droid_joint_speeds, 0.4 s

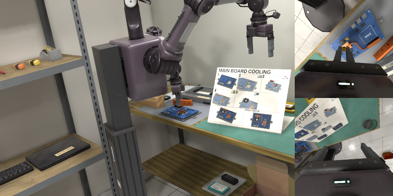R joints -19 146 24 91 -82 52 117, 471 -350 390, 0 0 -100, 0 -100 0, 110. L joints 99 38 -113 137 -73 -8 154, 290 124 83, 1 0 -100, 53 85 0, 13. Torso joints 723. Base. Camera -500 -1446 717, 34 89 -31, 90 -40 -15

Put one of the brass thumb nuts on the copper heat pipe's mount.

[0.00, 0.00, 0.00, 0.01, 0.00, 0.00, 0.00, 0.00, -0.16, -0.11, -0.08, -0.05, 0.04, -0.21, 0.23, 0.90, 0.000, 0.000, 0.000, 0.000]
